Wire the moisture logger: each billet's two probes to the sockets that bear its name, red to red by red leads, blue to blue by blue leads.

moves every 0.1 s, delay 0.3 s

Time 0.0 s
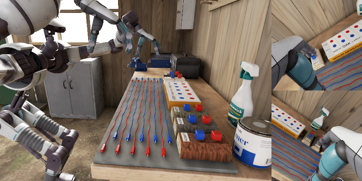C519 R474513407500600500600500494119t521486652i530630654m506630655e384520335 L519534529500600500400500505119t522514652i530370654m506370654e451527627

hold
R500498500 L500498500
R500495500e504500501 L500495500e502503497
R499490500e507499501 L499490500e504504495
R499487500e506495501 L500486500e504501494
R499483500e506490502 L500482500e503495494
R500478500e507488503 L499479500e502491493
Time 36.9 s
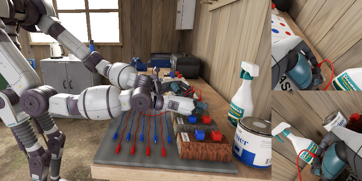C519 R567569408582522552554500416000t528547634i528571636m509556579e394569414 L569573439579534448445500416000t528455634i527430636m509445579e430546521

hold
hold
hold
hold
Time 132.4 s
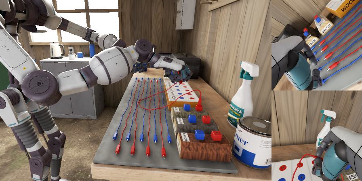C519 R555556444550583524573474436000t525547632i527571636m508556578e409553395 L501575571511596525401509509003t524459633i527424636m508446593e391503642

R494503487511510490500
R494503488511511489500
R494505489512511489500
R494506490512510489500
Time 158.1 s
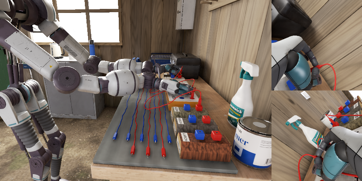C519 R574569456598518505505500400000t524548633i527571637m509556579e417553435 L580566537572517432431500427000t524454633i528430637m509444578e411559574

R493503498499500508500 L497503506
R493503498499501507500 L497504507501500502500
R493504497500501507500 L497505507502499502500
R495503498500500506500
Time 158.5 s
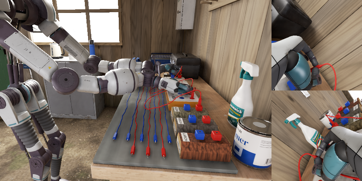C519 R572569456596526506506500400000t524547634i527571638m509556579e416554434 L579566538572518432431500427000t524454633i528430637m509444578e411559576

R495503498499500505500 L498504504501500501500
hold
L498502504
hold
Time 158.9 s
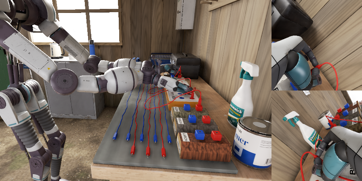C519 R571570456594533505506500400000t525547634i527572638m509556579e415555434 L579567539572520433432500427000t524455634i528431636m509444578e410559577

hold
R497503499
hold
hold
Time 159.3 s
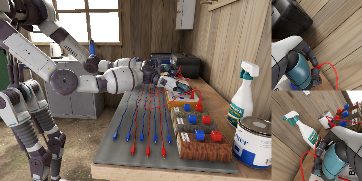C519 R571570456594534505505500400000t525547634i527572638m509556579e415555433 L579567539571520433432500427000t524455634i528431636m509444578e410559578

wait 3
R496503499 L498503504
R496505500 L497505504
R496507500 L497507505
R496509500 L498508505
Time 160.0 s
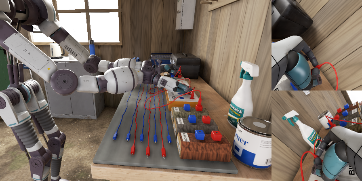C519 R571570455594534505505500400000t525547634i527572638m509556579e415555433 L579567539571520433432500427000t524455634i528431636m509444578e410559578

R497511499t503525485i505475483 L498510504
R498512499 L499511503
R499514499 L500512503
R499514499 L500512503t503477485i504521485
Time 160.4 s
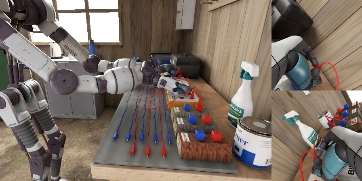C519 R570571455594533505505500400000t526547634i527572638m509556579e415555434 L579568539571519433431500427000t525455635i528431636m509444578e410559577

R499513499 L501511503
R499510500 L500508502
L500509502
R499510500
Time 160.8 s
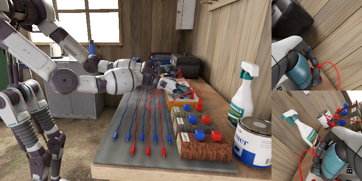C519 R571573455594534505505499400000t528547635i527572638m508556578e415555434 L579570539571520433431500427000t526455635i528431636m509444578e411559576

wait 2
R501506499t499521486i504478485 L501505502t501481488i504519488
R502503499t499519488i504480487 L502502502t500486492i502513492
R502502499t498514491i503485490m500500502 L502502502t500495498i501505498
Rt497503496i501495495m500499504 Lt501500500i501500500
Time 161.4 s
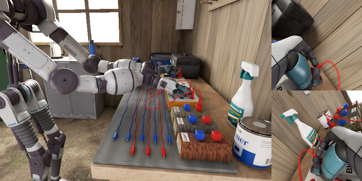C519 R571573455594534505505499400000t528547635i527572638m508556578e415554434 L579570539571520433431500427000t526455635i527431636m509444578e411559576

Rt496496498i500502497m500499512 Li500499500
Rt496495498i499504498m500499508 L502501501t500501500i500498500
Rt496495499i498504499m500500507 Li500498500
Rm500501506 Lt499502499i500496500
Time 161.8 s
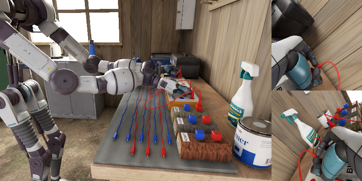C519 R571573455594535505505499400000t528546634i528572637m508555581e415555434 L579570540571520433432500427000t527456635i528431636m509444578e410559577

Rt499499500i499500500m500501507 Lt499503499i499495500m500501504
Lt498503498i499496499m500502509
Rt501501501m500500501 Li499498499m500501510
Rt501498500i500501500m500499499 Lm500501509
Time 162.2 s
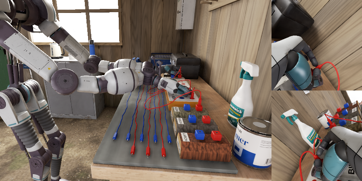C519 R571572455594534505505500400004t523541633i526576635m508555593e415555434 L580569540572520433432500427003t526459634i527427636m509444579e411559577

Rt501498500i500502500 Li500498500m500500506
Rt500498500m500499499 Lt500499500m500500504
R495503500m500500499 L496503503i500499500
R490501500m500500499 L492502506
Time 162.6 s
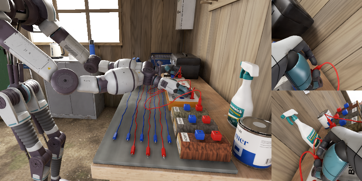C519 R571572455594534505505500400004t524540633i527576635m508555594e415555434 L580569540572520433432500427006t524461633i526424635m509446590e411558577

R485497500e490510491 L488499511m500500501
R482491499e488511488 L486495513
R482485498e488510488 L486487513501501501500
R484480495498498502500 L487482511503502501500
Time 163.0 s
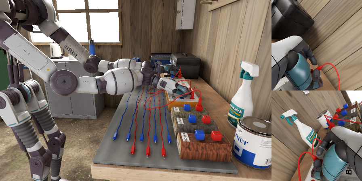C519 R568571455594534505505500400006t524539633i527577635m508554593e413557432 L577569542572520433432500427005t524460633i526423636m509446592e408559580

R482477490494495506500 L485479512508503502500e495477546
R477478485491492509500t500502500i500499500 L481480513513505505500t500499500i500502500e496465558
R474480480489490510500t500502499 L477482514515507506500i500502499m500500499e495458559
R472482477489489511500t500501500 L475484514516507506500i500501500m499500500e494455555
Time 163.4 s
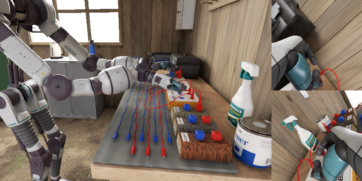C519 R561563453593536506507497400006t524539633i527577635m508554593e407561424 L572562547570523433431502428005t524460633i526423636m509446593e404555594

R471486475489489511500t500501500i500499500 L475488515516507505500e493454550
R471490474489489511500t500503499i500497499m500500496 L474492515516507506500m500500501
R471492473489489511500e483494450 L474492515515507506500
R471492472489489511500t500500501i500500501m500500501e483490449 L474494515515507506500
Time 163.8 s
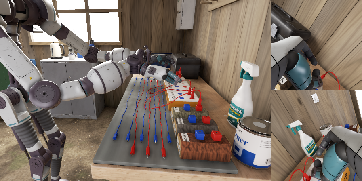C519 R547554443584553512525482405004t524541633i527576635m508554593e400563405 L560554554562545436424513436004t525459633i527425635m508446592e401537616

R470494470489489512500t500498501i500501501e482488450 L473496515516507506500
R470495469489489512500t500498501e482485451 L473496515516507506500
R470497469489489512500e481482452 L473498515516507506500
R471499469490489511500e480480453 L473499515516507506500
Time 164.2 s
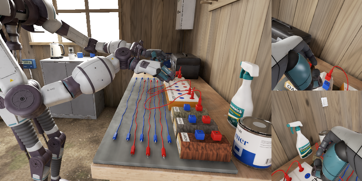C519 R534551431572568514543472414002t524542633i527575635m508554592e393560384 L548551560552564443418520447004t525459633i527424635m509446593e397520631

R471500469490490511500e479477454 L474500515515507506500
R470501468489490512500e479475455 L474502514515507506500
R471501468489489512500e478473457 L474502514516507506500
R471503469490489512500e477472459 L473504514516507506500
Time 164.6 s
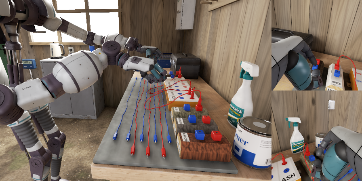C519 R521551418558581512560467427003t524541633i527575636m508554593e384552364 L536551567542579455411524460004t525459633i527424635m509446593e392506641

R472504469490490511500e477470461 L474504513515506505500
R472505469489490511500 L475506513515506506500
R472507469489489512500 L475507513515506506500
R473508470489489512500 L476507513515506505500
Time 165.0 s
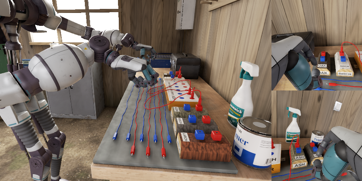C519 R509551406545589507574467442003t524541633i527575636m508554593e374540346 L525553573533590470407525473004t525459633i527424635m509446593e386497646

R473510471490490511500 L476511512515506506500
R474511471490490511500 L477512511515506506500
R475512472490490511500 L478512510516506506500
R477514474489490512500 L478515511516506506500
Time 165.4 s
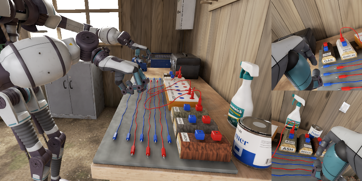C519 R496555393529595496587472460003t524541633i527575636m508554593e364527333 L514556580524596488403522487004t524459633i527424635m509446593e382492649

R478518476489490512500 L480517509515506505500
R481520478490490511500 L482520509514506505500
R483524481492491509500e489484491 L485524507512505505500
R486526485494494507500 L488525506510504504500
